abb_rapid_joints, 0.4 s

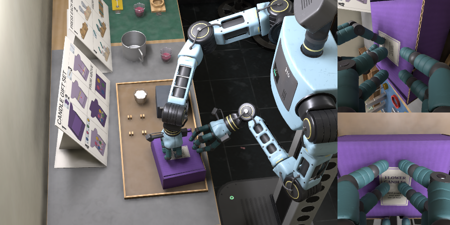R joints 75 6 -98 72 -103 77 -28, 472 27 93, 2 0 -100, 12 -99 0, 12, tips 19 -14 131, 19 14 131, -19 13 131, -19 -14 131. L joints -1 11 -66 113 -51 -85 72, 377 12 107, 83 12 -55, -54 -8 -84, 15, tips 19 16 132, 19 -16 131, -19 -15 131, -19 15 131. Torso joints 794. Base. Camera 658 1068 1663, -10 -61 -79, -99 13 2
T_ROB_R: MoveAbsJ [75.0,5.9,-97.6,72.0,-102.7,76.6,-28.1], vmax, fine, tool0;
T_ROB_R: g_MoveTo 11.6;
T_ROB_R: Set_thumb [18.6,-14.1,130.8];
T_ROB_R: Set_index [18.6,13.7,130.9];
T_ROB_R: Set_middle [-18.6,13.5,130.8];
T_ROB_R: Set_ring [-18.6,-13.7,130.7];
T_ROB_L: MoveAbsJ [-0.8,11.3,-66.2,113.2,-50.7,-85.4,71.8], vmax, fine, tool0;
T_ROB_L: g_MoveTo 14.9;
T_ROB_L: Set_thumb [18.5,15.6,131.5];
T_ROB_L: Set_index [18.6,-15.5,130.9];
T_ROB_L: Set_middle [-18.6,-15.3,130.9];
T_ROB_L: Set_ring [-18.6,15.2,131.0];
Set_torso [794.1];
Set_base [0.0,0.0,0.0];

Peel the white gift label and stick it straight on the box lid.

T_ROB_R: MoveAbsJ [74.1,5.6,-98.3,71.1,-103.4,75.5,-28.3], vmax, fine, tool0;
T_ROB_R: g_MoveTo 13.0;
T_ROB_R: Set_thumb [18.6,-14.5,131.7];
T_ROB_R: Set_index [18.6,13.9,131.8];
T_ROB_R: Set_middle [-18.6,16.5,132.8];
T_ROB_R: Set_ring [-18.6,-16.6,132.0];
T_ROB_L: MoveAbsJ [-2.0,11.4,-67.4,114.3,-52.2,-86.5,71.9], vmax, fine, tool0;
T_ROB_L: g_MoveTo 15.3;
T_ROB_L: Set_thumb [18.5,15.8,131.6];
T_ROB_L: Set_index [18.6,-15.1,131.0];
T_ROB_L: Set_middle [-18.6,-16.0,131.3];
T_ROB_L: Set_ring [-18.6,15.6,131.1];
Set_torso [793.2];
